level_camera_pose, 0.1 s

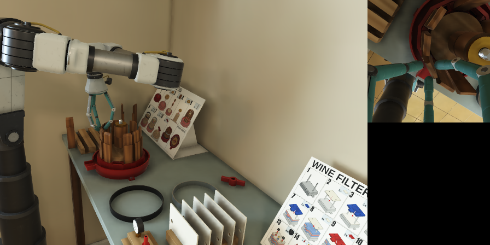R -307 499 1159, 6 100 0, 57 -3 -82, 22, tips 0 -17 199, 15 9 199, -15 9 200. Base. Camera 674, 2 37 93, 100 -6 0
R423625540506600500557497418022t500500500i500500500m500500500 B500500500

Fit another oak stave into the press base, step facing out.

R418614544505600500555497417030t500496500i503502500m496502500
